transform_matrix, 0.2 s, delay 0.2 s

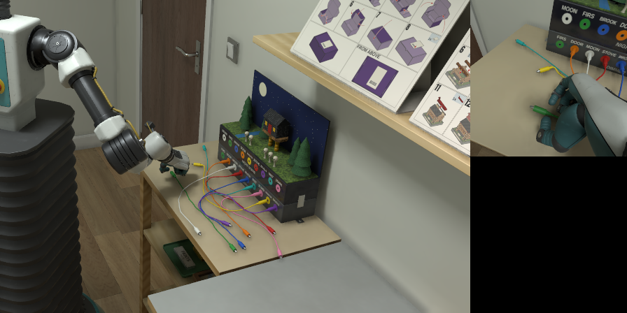R 300 -413 29, 33 29 -90, 67 -75 0, 12, tips 18 28 107, 18 65 108, 7 44 74, -10 40 66, -21 39 60. Base. Camera -1419 -956 1067, 87 16 -47, 23 -97 8
matrix: 0.671 0.667 0.326 0.300 0.600 -0.745 0.291 -0.413 0.437 0.000 -0.900 0.029; gripper: 0.012; thumb: 0.018 0.028 0.107; index: 0.018 0.065 0.108; middle: 0.007 0.044 0.074; ring: -0.010 0.040 0.066; little: -0.021 0.039 0.060
base: 0.000 0.000 0.000

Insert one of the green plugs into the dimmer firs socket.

matrix: 0.669 0.667 0.327 0.305 0.600 -0.745 0.291 -0.414 0.438 0.001 -0.899 0.025
